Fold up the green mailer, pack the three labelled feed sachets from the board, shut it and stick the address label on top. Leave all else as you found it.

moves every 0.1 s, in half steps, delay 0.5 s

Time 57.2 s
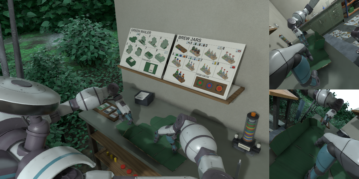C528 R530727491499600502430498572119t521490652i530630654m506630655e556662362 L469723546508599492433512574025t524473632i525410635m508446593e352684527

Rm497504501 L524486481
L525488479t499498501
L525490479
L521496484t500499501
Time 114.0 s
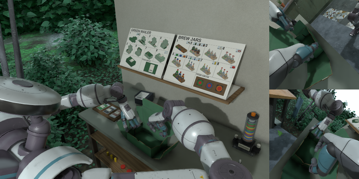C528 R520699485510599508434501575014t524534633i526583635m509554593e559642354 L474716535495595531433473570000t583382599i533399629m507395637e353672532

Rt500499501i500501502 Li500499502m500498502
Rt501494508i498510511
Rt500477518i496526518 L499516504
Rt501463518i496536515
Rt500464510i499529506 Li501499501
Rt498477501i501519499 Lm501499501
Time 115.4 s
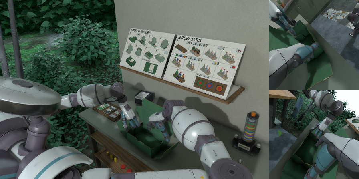C528 R520698485510599508434501575084t522487652i522629653m509554593e559642354 L474716535495595531434473570000t583382599i533399630m507395638e354672532

R580520416506500518500t499510500i499490501e484514406 Li501499500
R575532419503500515500t499510500i499490501e483518421 Lm499499501
R569540422501498511500t500510500i500490500e484512435
R563544427502498510500t500511500i500490500e485510443
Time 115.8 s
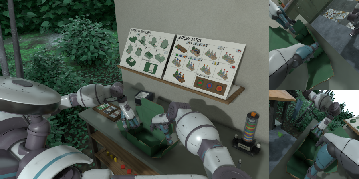C528 R527698476502599510434494575079t522491653i522626654m509554593e558645339 L474716535495595531433474570000t583382599i533399630m507395637e354672532

R547550443504500508500t500511500i500490500e486514454
R533558457505500507500t500510500i500490500e488514467 Li501499501
R517560473503500505500t500509500i500490500
R512558482502500504500t500509500i500490500 Li501499502
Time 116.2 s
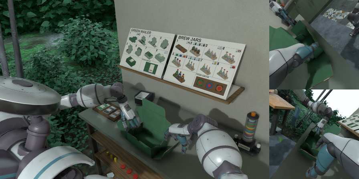C528 R541701461491599515435483574062t521502653i521615655m509554593e556647324 L474716535495595531433473570000t583382599i533399629m507395637e354671531

R499548502t500509500i500494500
R486536517t500502500i500494500
R472516534500500500500t500503500i500495500
R467496543t501502499i501496499
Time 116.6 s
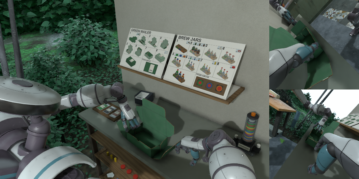C528 R551713447484597518436476573040t521517653i521600655m509554593e553650314 L474716535495595531433473570000t583382599i533399629m507395637e353672531

R463484548t501513498i502487498m500500497e508500528 Lm500498501
R462480546502500501500t500502500i500499500m500500501e508496528
R464474543506500505500t500504500i500495500m500500499e506498521
R467470540511500509500t500495501i499506501m500500502
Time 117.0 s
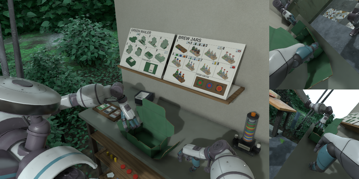C528 R551721447483597519436474573028t521525653i522592655m509554593e553653315 L474716535495595531433473570000t583382599i533400630m507395637e354672531

R470468540512500510500
R471470538512500510500
R468476541514500511500
R464486543515500513500
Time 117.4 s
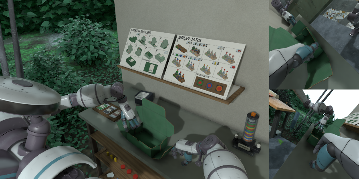C528 R543719456483597519437474573016t522532652i523583654m509554591e554654320 L474716535495595531433473570000t583382599i533400630m507395637e354672531

R462494546515500513500e501522524
R463498548513500513500
R465500546511500512500
R467504543509500508500
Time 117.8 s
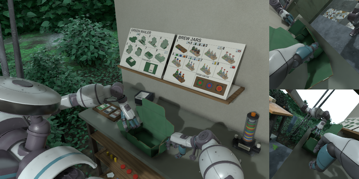C528 R536712464477593527438464570022t522528653i522588655m509554593e555655324 L474716535495595531433473570000t583382599i533400630m507395637e354672532

R468504539 Li501498501
R472506534i500502500
R476512529i499503500e504502527
R480520527495502496500
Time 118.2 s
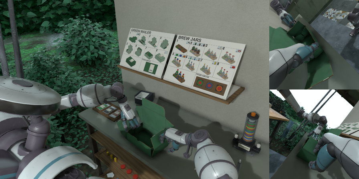C528 R528709473469588536442452566023t522528653i522587655m509554593e555660329 L474716535495595531433473570000t583382599i533400630m507395637e354672531

R484524523485500487500
R486524520475500480500 Lm499498501
R490522515469500475500 Li501499500
R491520514469500475500
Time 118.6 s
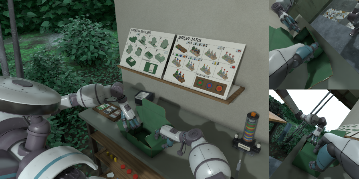C528 R521709481465585539444448564023t522528653i522587655m509554593e555664334 L474716535495595531433473570000t583382599i533400630m507395637e354672531

R495514509481500482500t500502500i500499500e508458535
Rt500505499i500498500m500500499 Li501499501
R502506501498500499500t500509498i501495499m500500497
Rm500500496
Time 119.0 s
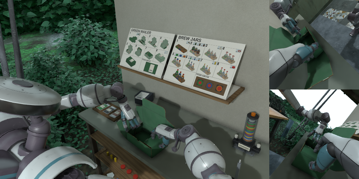C528 R518713485472591531440458568025t522526653i522590655m509554593e557660342 L474716535494595531433473570000t583382599i533399630m507395637e354672532

Rt500507499m500500496
R499506504494500495500m500500497
R501510506483500486500i500496500
R502512507474500478500t500507499 Li501499502
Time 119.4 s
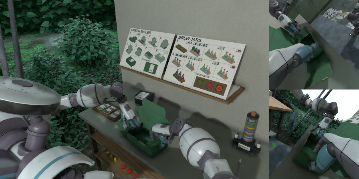C528 R517715486484597519436476573026t522525654i522589655m509554593e558652349 L474716535495595531433473570000t583382599i533399629m507395637e354672532

R502516507469500475500t500507499i500495499
R501516506469500475500t500508499i501494499e499450564
R500514503471500476500t500508499i501494499e496454564 Lm500499501
R502510501477500481500t500508499e496464549
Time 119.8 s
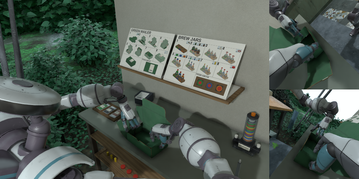C528 R517716486485597517436478573023t522527653i523587654m509554588e558651350 L474716535495595531434473570000t583382599i533400629m507395637e353672532

R503510500485500487500t500509498i501494499
R507508498t500510498i500493499m500500499 Li501500501
R507504498t501509498i501493498
R505502497t501509498i501491498
